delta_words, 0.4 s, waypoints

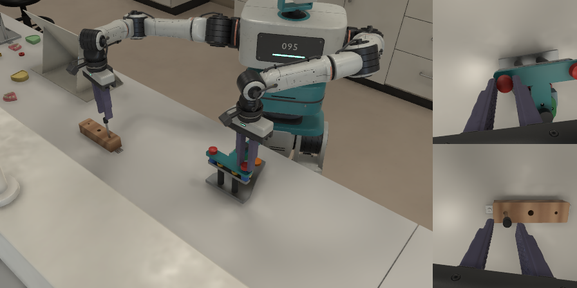R -363 818 1189, 0 100 0, -65 0 76, 36. L 91 812 927, 0 100 0, -76 0 65, 26. Base. Camera 966, 1 62 78, 100 -1 0

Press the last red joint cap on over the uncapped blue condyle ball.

R down 1 tipaway 0 L down 10 ccw 1 close 26 B500500500
